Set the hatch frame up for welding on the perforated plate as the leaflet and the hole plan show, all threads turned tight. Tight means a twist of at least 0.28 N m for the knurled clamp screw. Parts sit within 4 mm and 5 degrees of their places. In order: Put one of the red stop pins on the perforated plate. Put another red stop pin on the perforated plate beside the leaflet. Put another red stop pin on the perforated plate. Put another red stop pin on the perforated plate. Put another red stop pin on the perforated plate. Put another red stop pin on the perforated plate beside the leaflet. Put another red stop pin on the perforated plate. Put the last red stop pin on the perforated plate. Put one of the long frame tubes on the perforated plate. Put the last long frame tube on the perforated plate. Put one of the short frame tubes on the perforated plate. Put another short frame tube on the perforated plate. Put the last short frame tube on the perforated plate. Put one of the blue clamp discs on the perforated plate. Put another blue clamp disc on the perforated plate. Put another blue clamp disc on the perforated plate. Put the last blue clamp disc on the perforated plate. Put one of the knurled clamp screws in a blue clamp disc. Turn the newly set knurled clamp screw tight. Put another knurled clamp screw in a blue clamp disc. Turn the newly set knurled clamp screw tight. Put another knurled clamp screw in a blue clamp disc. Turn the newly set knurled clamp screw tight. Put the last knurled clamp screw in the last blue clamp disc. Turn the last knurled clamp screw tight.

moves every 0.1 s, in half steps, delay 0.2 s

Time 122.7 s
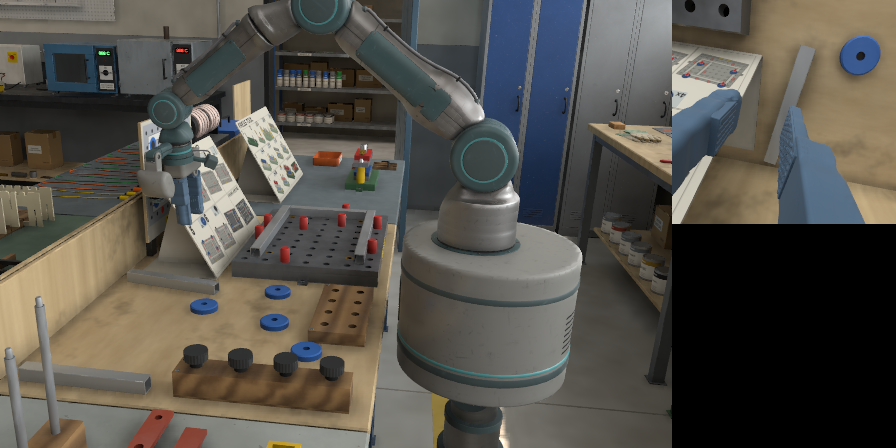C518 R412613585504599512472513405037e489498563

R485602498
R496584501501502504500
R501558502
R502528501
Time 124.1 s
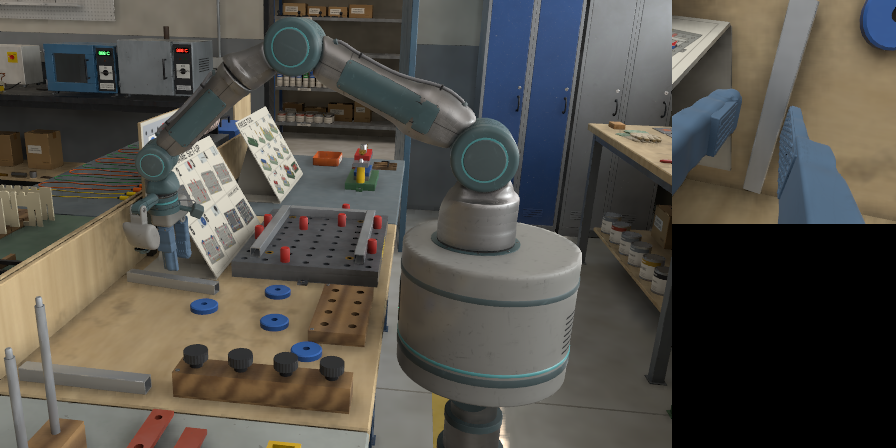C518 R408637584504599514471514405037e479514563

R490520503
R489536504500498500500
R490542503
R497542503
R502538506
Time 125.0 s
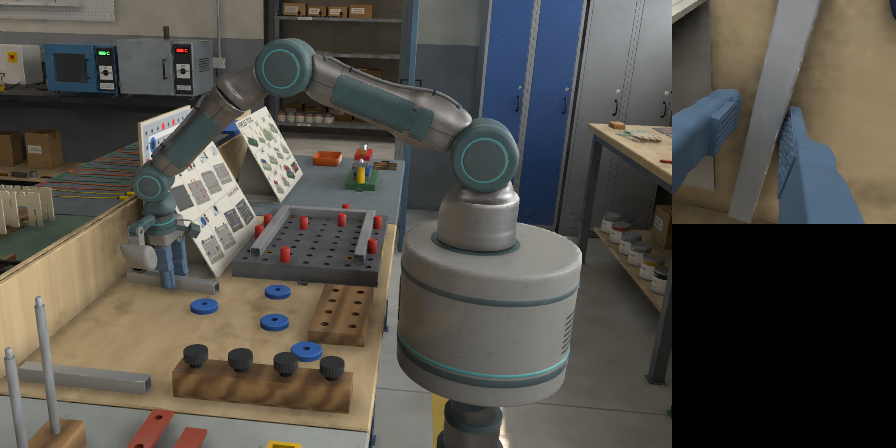C518 R405649585504599514471514405037e475524564

R502498501
hold
hold
hold
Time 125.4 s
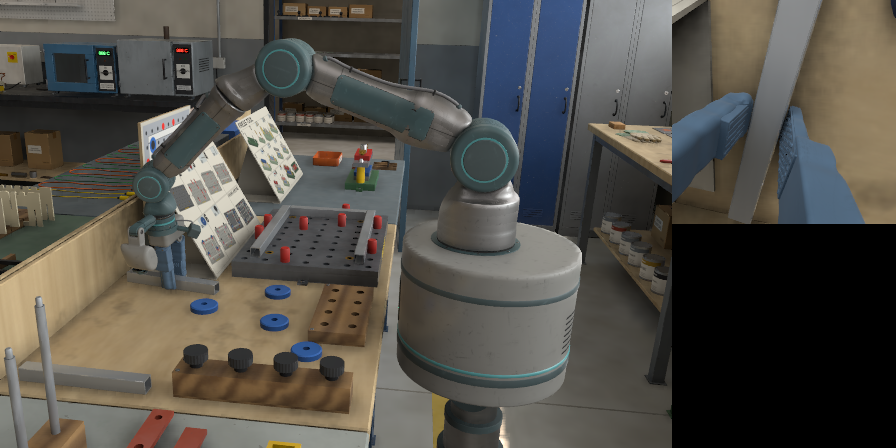C518 R405649585504599514471514405024e475524564

hold
R502476501
R504452501
R512418498
R526402496
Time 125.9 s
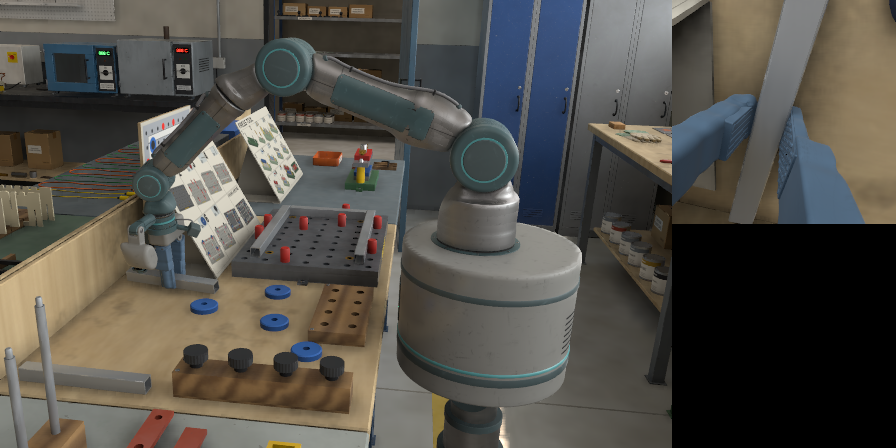C518 R405645586504599514471514405024e476521564

R553402495500498500500
R581420493498498499500
R609446489498498499500
R627468487496498499500
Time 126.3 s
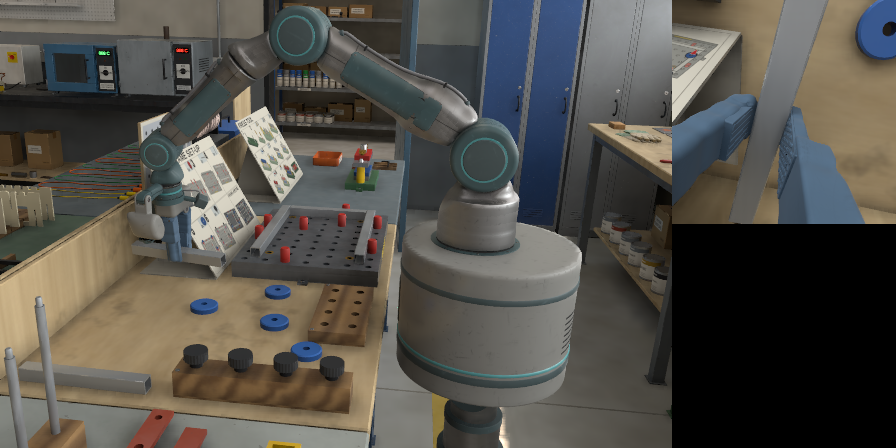C518 R414628584503599513472514405024e485503563

R638486490496496499500
R643492498496496499500
R640496514498496499500
R638496531496496499500
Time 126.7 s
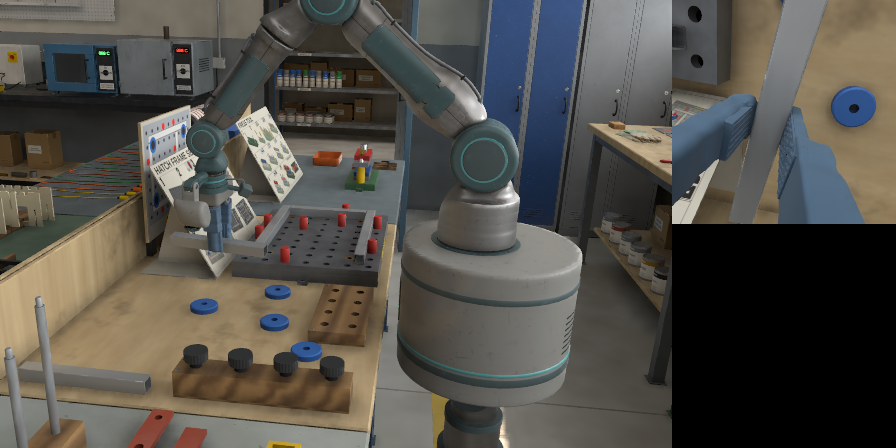C518 R440624582502599511475511404024e499487563

R631496552495494497500
R620496572495496497500
R603496593496496499500
R586496610496496499500
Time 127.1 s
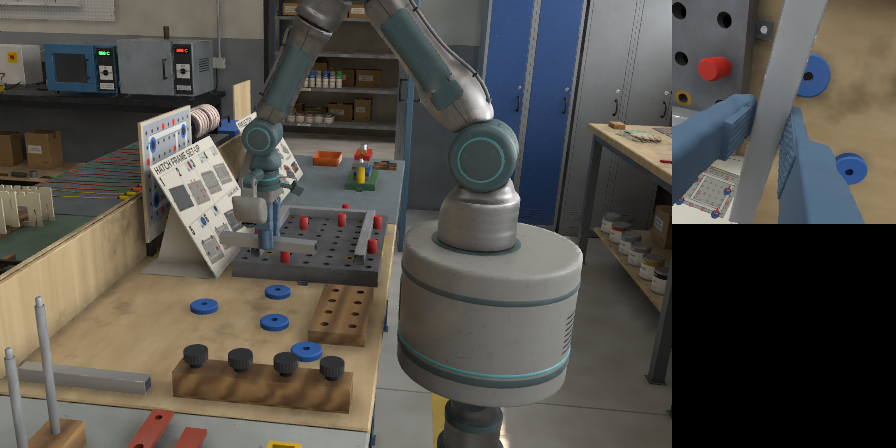C518 R466624592501600508478508403024e511479570

R567496623498494500500
R551498630498494498500
R536498636
R527496639498496500500
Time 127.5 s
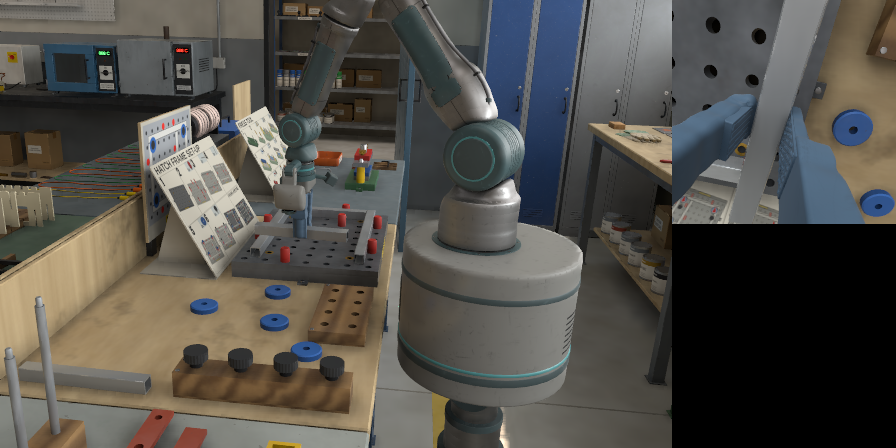C518 R479624611501600504482504402024e518478580

R523496640498496500500
R520496641498496500500
R518496639500496500500
R518496635500496502500
